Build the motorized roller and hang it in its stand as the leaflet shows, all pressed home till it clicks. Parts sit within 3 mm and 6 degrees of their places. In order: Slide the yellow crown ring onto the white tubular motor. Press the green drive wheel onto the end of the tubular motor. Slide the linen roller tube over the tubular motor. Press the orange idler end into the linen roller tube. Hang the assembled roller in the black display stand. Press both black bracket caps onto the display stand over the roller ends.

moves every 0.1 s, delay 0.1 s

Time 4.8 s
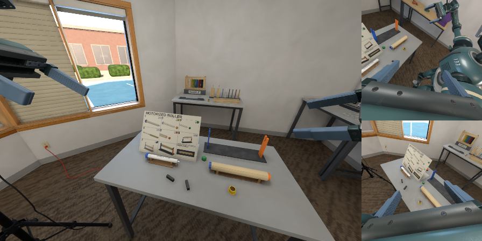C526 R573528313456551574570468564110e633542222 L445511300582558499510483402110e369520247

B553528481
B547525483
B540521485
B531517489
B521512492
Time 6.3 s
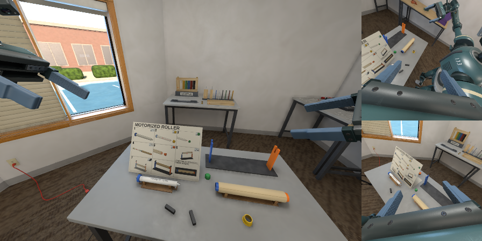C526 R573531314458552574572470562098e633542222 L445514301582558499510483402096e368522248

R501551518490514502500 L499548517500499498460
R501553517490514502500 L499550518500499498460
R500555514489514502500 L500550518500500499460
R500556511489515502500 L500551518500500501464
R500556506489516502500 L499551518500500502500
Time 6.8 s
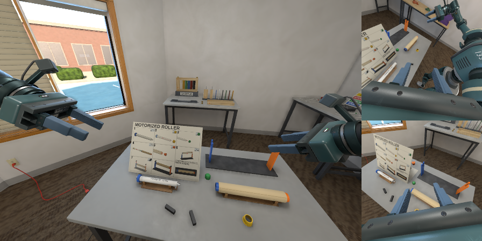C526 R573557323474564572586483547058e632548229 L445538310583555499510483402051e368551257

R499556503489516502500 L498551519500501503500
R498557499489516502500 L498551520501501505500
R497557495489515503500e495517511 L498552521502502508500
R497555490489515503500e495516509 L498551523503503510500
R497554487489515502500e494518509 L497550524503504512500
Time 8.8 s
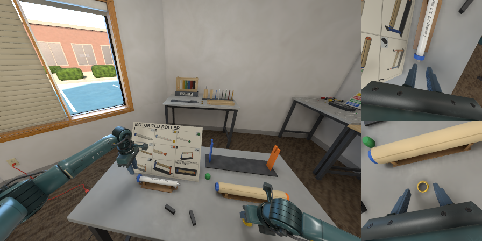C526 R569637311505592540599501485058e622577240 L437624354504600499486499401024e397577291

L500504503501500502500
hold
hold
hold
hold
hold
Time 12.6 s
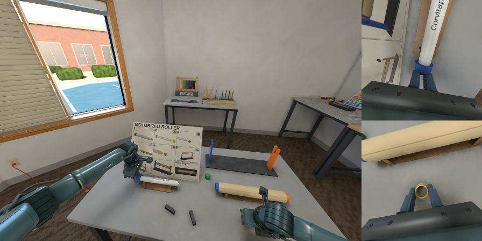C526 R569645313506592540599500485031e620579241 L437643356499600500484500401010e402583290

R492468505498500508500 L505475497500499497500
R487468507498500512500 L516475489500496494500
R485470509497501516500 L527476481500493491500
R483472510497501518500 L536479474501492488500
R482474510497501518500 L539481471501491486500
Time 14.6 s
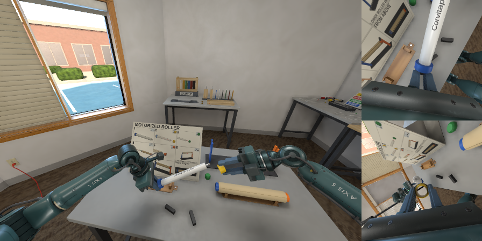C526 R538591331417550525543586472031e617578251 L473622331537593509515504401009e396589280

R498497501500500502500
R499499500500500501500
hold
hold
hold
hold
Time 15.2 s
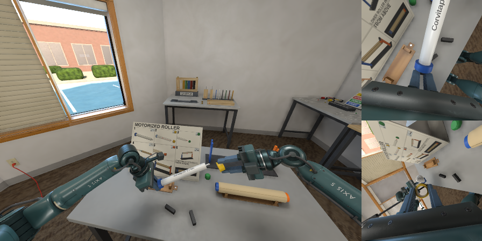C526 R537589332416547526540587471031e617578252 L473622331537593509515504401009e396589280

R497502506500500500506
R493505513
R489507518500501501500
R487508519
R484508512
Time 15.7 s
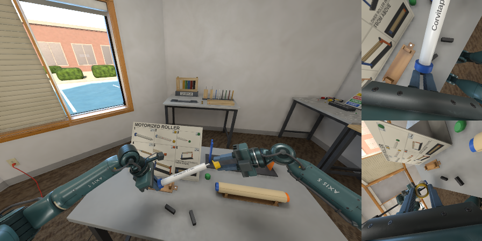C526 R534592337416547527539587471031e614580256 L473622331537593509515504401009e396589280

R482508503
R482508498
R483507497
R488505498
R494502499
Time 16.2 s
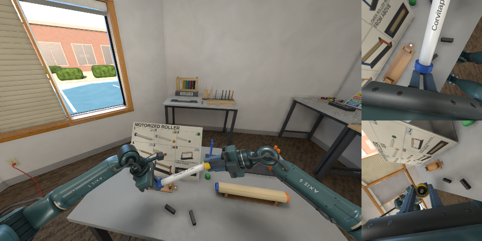C526 R525596339416547527539587471031e609583260 L473622331537593509515504401009e396589280

R498501499
hold
hold
hold
R498500500500501500500 L504497500
R496501499501502500500 L509495501
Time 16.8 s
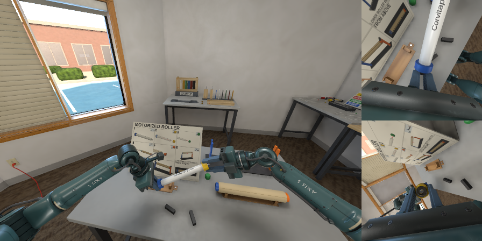C526 R524596339416547527539587471031e608583260 L473622331537593509515504401009e396589280

R494503499503507498500 L514494502
R493504499505512496500 L517493503
R493503498506514495500 L518492502
R492502498507514495500 L517491502
R491502498507514495500 L517492502
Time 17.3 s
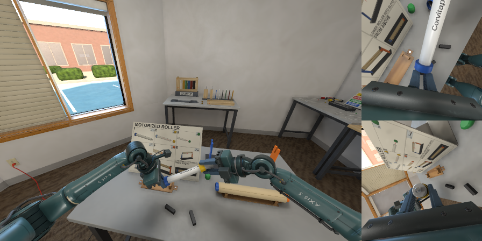C526 R521598338425549545539587470032e610583258 L480619332537593509515504401010e402590284

R491503498507515496500e493512496 L517492503
R491503498507515496500e487519496 L518492502
R490503498507515496500e481525496 L519491502
R489503498505513496500 L523490503
R488504498504509497500 L527489504
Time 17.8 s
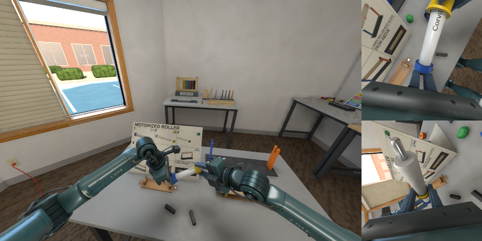C526 R517599338445547569539587471031e606590255 L489615333537593509515504401010e409590289

R488504499 L527489504
R489504498499499501500 L523490503
R491503498 L517492503
R493503499499498501500 L512495502
R495502499 L507497502
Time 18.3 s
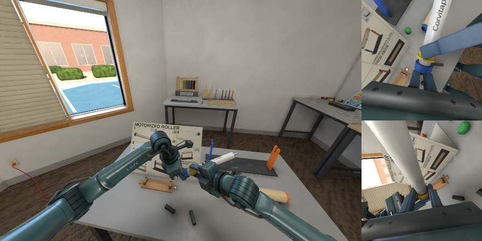C526 R511601337448547572538588470031e599596256 L501610335536593509515504401010e420589296

L504498501
R498500498500499500500
R498500498
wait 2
R499500499500499500525
R500500499
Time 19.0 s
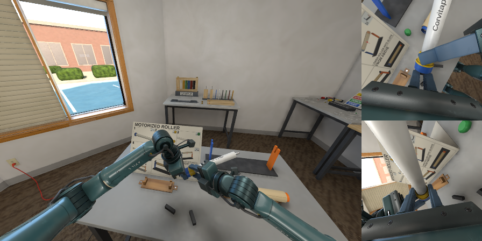C526 R511601337448547571538588471031e599596256 L502609335536593509515504401010e422588297

R500500499500500500500
R500501500
hold
hold
hold
hold
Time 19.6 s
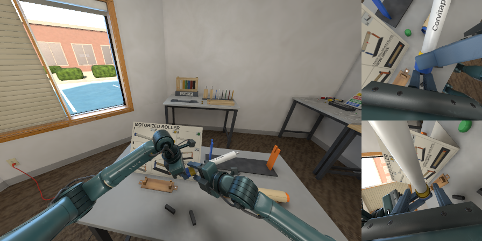C526 R511601337447547571538588471056e599596256 L503609335536593509515504401009e422588297

R505496494 L493503499e496504494
R510492489 L485507497
R519489485500498498500 L472514494
R529489486501496496500 L462519492500499499500
R540491492502492492500e542462487 L458520492
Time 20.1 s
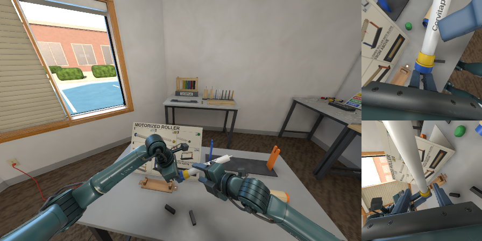C526 R517598332447548570541587472056e603594253 L494614334537593509515504401009e417590293

R547495500503488488500 L462518492
R546499506503486486500 L471514494
R539503510503486486500 L479510497
R530506512503486487500 L488506498
R522509512504486487500 L494503499
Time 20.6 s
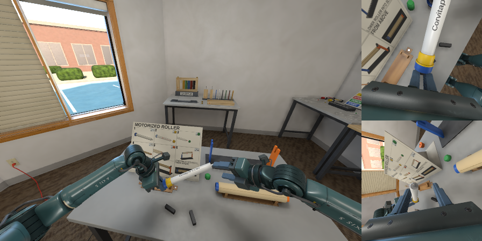C526 R539597334444556561563576488056e621573247 L478622331537593509516504401009e400590282

R514512513504486486500
R509515514504486486500 L499499500
R504516515503486486500
R501517515504486486500
R497518515504486485500
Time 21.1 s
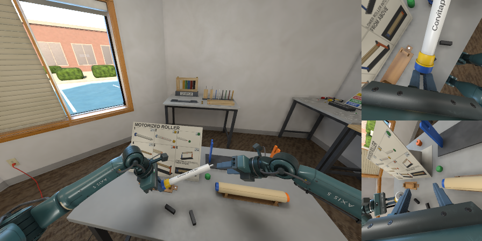C526 R544603341444566550580559511056e621570252 L477622330537593509516503401009e399590281

R495520516504486485500
R494520517504486486500
R495520517504486486500
R495519516504486486500
R494519517504486486500
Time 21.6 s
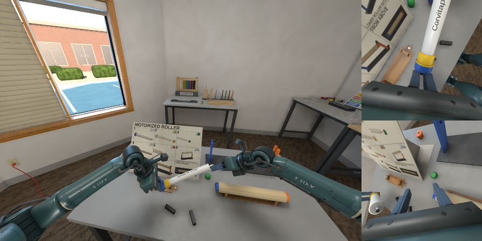C526 R542614350451577541586535536056e613571264 L477622330536593509516503401009e399590281

R494519517503486486500
R494519517503486486500
R495520517504487486500
R495521517504487487500
R495525515503489489500
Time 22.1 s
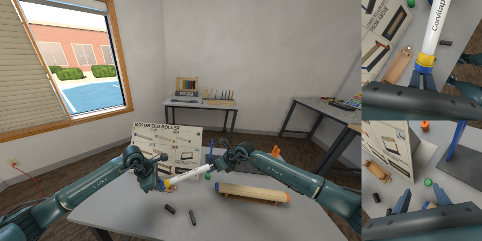C526 R539625359462586535580511559056e601571276 L477622330536593509516503401009e399590281

R495527513503491491500
R496526508502495495500
R497521504501498498500
R499513502
R499507501
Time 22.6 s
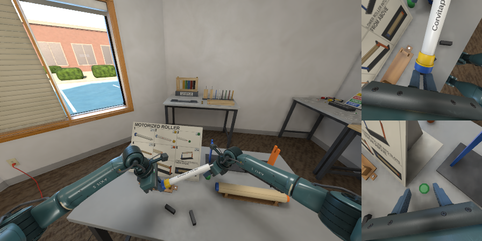C526 R537637364468589533573501568056e591574281 L477622330537593509516503401009e399590281

hold
R500501500
hold
hold
R500505501
R500511502500501500500
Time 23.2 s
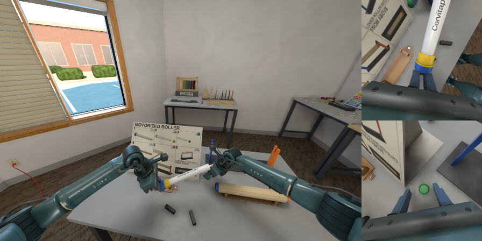C526 R536638364468589533573501568056e591575281 L477622330537593509516503401009e399590281

R500516502
R501518502
R500516501
R500511500
R500505500
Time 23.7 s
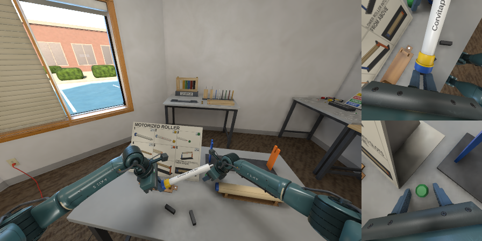C526 R537647365468589534574501568056e587578281 L477622330536593509516503401009e399590281

hold
hold
R500501500499500500460
R500501500499500500460
R500501500500500500460
R498501499500500500460
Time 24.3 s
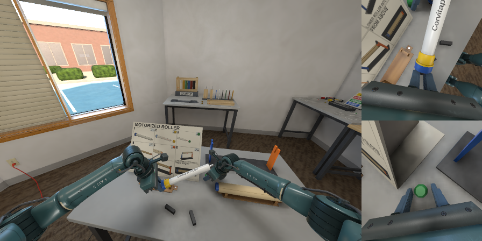C526 R537647365469589534574501568042e586579281 L477622330536593509516503401009e399590281

R498501499499500500462
hold
hold
hold
R500494500
R500485499500500501500
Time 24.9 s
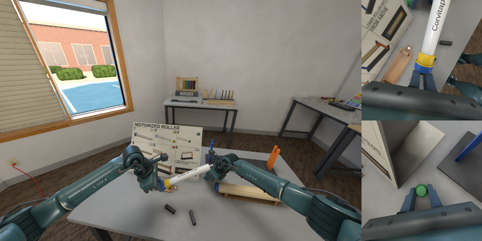C526 R537647365469589533574501567030e586579282 L477622330537593509516503401009e399590281

R501475497499502503500
R501469492497504507500
R501469487494505511500
R501473484493506513500
R502476483492507514500
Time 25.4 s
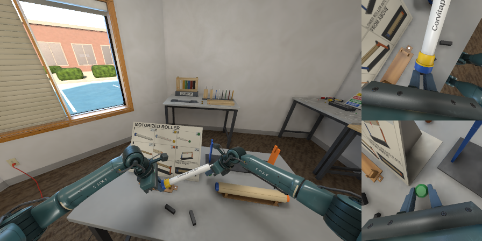C526 R537633361460587530577513563030e594575279 L477622330537593509516503401009e399590281

R502477483492508515500
R501478482492508516500
R501479482492508515500
R502479483492508515500
R502478483492508515500
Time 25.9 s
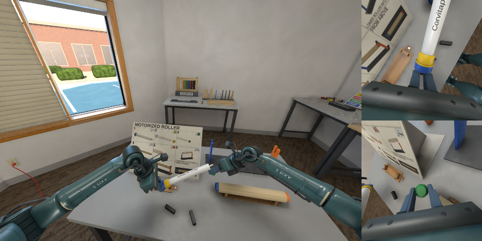C526 R538621352442577526577542547030e604575272 L477622330537593509516503401009e399590281

R502478483492508516500
R501478483492508516500
R502478483493508515500
R502478483493508515500
R502478483492508515500
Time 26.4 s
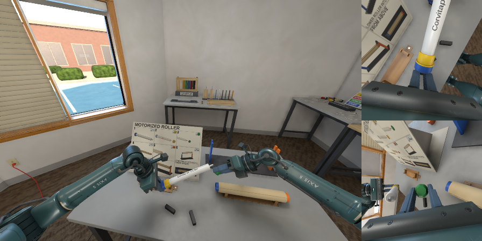C526 R539610343426562527567568529030e612576262 L477622330537593509516503401009e399590281

R502477484492508515500
R503477484492508515500
R503478484492507515500
R502480486493507514500
R502483488495506512500
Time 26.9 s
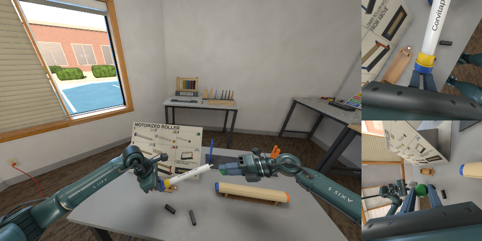C526 R540598334416544531549587509030e619576251 L477622330537593509516503401009e399590281

R502487491496504509500
R501491494497503506500
R500495497498502504500
R500498498
hold
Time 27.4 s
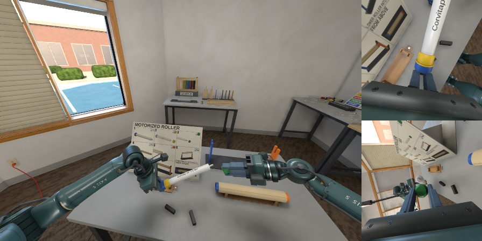C526 R541592331413535534537593500030e621575244 L477622330537593509516503401009e399590281

hold
R500500500
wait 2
R496500506
R493500512
R489501517
R487502519
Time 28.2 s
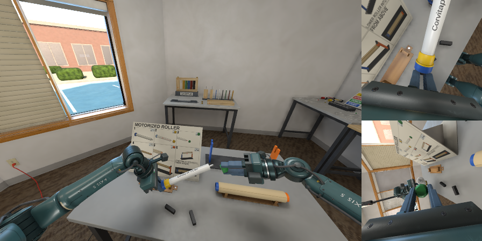C526 R539593333413535534537593501030e620576247 L477622330536593509516503401009e399590281

R487502514
R489503507500501499500
R491503502
R491503499
R493503499
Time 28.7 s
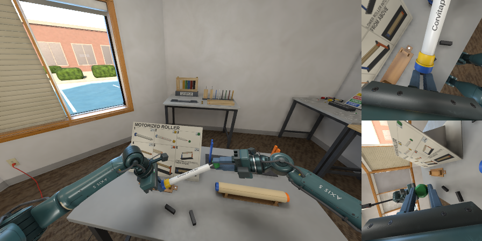C526 R533594339413536534538593500030e616578253 L477622330536593509516503401009e399590281

R495502499
hold
R497501498 L502499500501500499500
hold
hold
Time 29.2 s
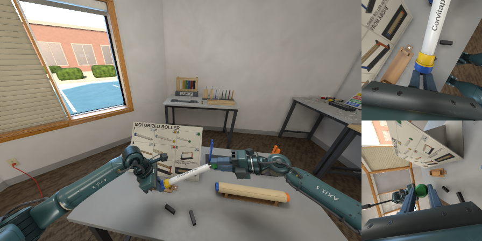C526 R532595339413536535538592500030e615578254 L476623330537593510516504401009e399590281

R494502498
R490504498
R488504498500498501500 L503497500
R489504498 L506497500500500498500
R487505498 L509495500
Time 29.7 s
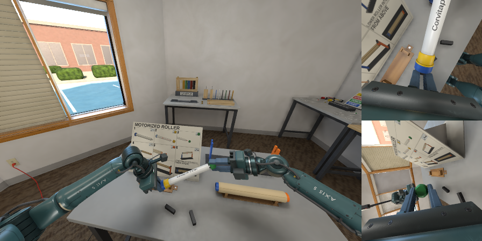C526 R530595339413535535538593500030e615579254 L476623330536593510517504401009e398590280

R485505497499498500500 L512494500501501497500
R485505497499497500500 L512494501501501496500
R484506496 L513494500
R484507495 L513493500
hold
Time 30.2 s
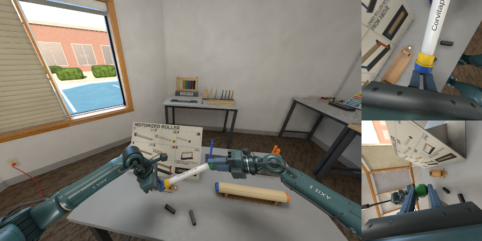C526 R529596340413536535539592501030e614579255 L476623331537592510517503402009e399590281

hold
R487505495 L511494500
R491503496499498501500 L509495500501501497500
R495501497499499500500 L506496500501500498500
R499500499 L503498500
R501499500500500500500 L501499500501499499500
R503499501 L499500500
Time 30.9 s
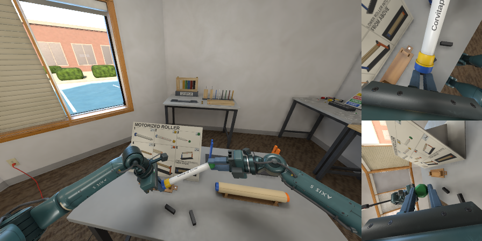C526 R529596340413536535539592501030e614579256 L477623331537592510518503402009e399590281

R504499501
hold
hold
hold
R502499500500500500526 L498500500
R500500500
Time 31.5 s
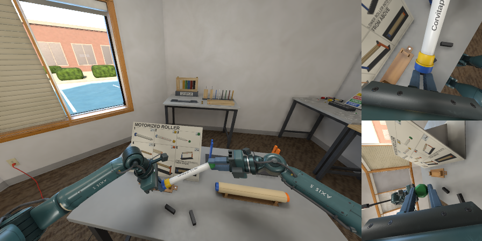C526 R530596340413536534539592501030e614579256 L477623331537592511518504402009e399591281

hold
hold
hold
hold
hold
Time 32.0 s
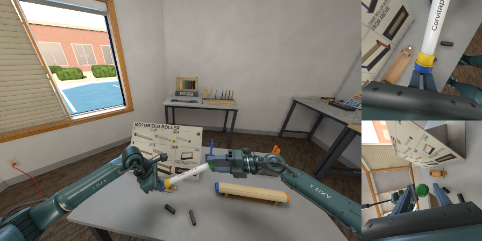C526 R529596340413536534539592501056e614579256 L477623331537592511518504402009e399590280

hold
R507497497500500500516 L492499501
R514495494 L484499502500501500500
R518494493501498499500 L480498503
R518496494503496498500 L481498503
R516501496506494495500 L486499502
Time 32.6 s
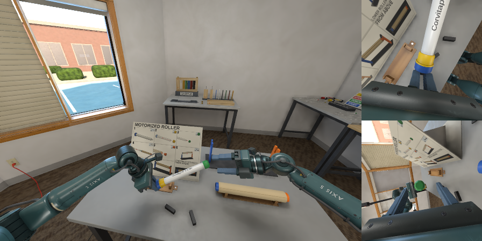C526 R535594338413536533540592503072e616578253 L470623332536593510517504402009e395588279

R512507498509491493500 L492499501
R508511500510488491500 L497499500500500500500
R506513502511487490500
R504513502511487490500
R504514501511487490500
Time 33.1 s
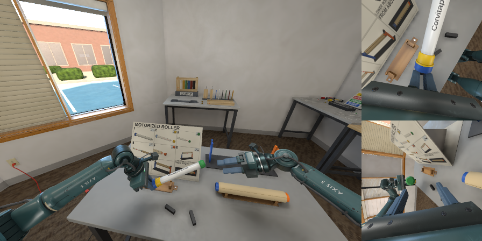C526 R541598337413544523549583527072e616578254 L467623332536593510517504402009e392587277

R504514502511487490500
R504515502511487490500
R504515502511488491500
R505514503512488491500
R506514503512487490500
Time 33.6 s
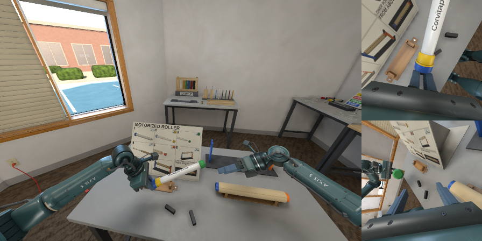C526 R543606338418555514553565554072e613578259 L467623332536593510517504402009e392587277

R505514502511487490500
R505514502511487490500
R505514503511487490500
R505514503511487490500
R505514503511488490500
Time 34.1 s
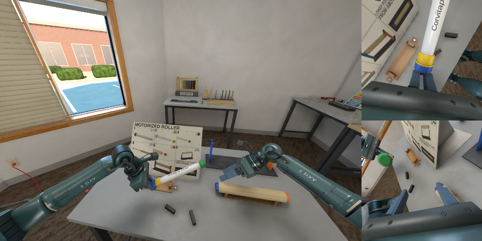C526 R545613340426567507547542578072e610577264 L467622332536593510517504402009e392587277

R505514503512488490500
R505515503511487491500
R506514504511487491500
R506513504511488490500
R505512503511489491500
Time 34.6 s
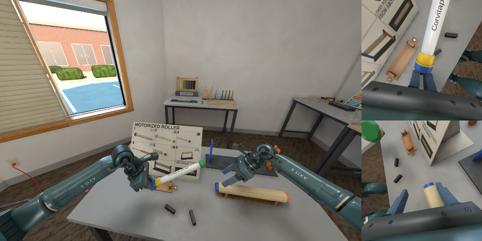C526 R548621342437578507532517593072e607577267 L467623332536593510517504402009e392587277

R504510503509490492500
R503508502507492494500
R502506502505495496500
R501504500503497498500
R501502500
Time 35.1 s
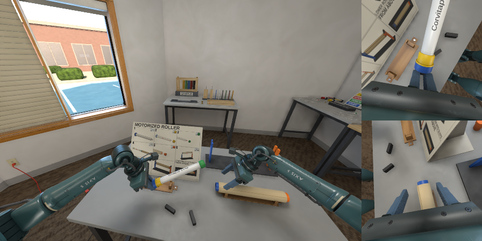C526 R550626343446583509519501598072e607576268 L467623332536593510517504402009e392587277

hold
R500500500500500500500
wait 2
R497507501
R495515501
R493524501500499499500
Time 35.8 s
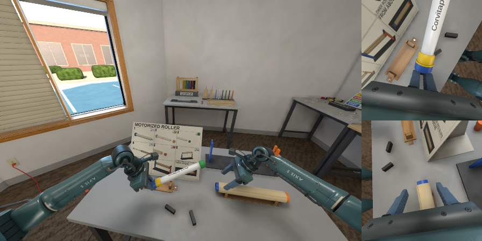C526 R550627343446584509518501598072e606577268 L467622332536593510517504402009e392587277

R492529502
R494530502
R498527500
R500519500
R500513500
